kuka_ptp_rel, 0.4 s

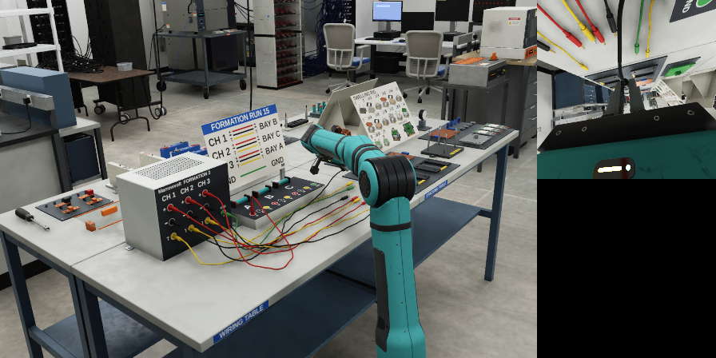R joints 42 8 91 -47 60 75, 539 -619 127, -13 -73 -67, 99 -17 0, 11. Camera -305 1071 795, 54 -77 -35, -83 -56 -5

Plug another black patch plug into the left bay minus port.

PTP_REL {A1 -6.68, A2 -3.49, A3 -0.47, A4 11.78, A5 10.53, A6 0.56}
GRIP(0.0)
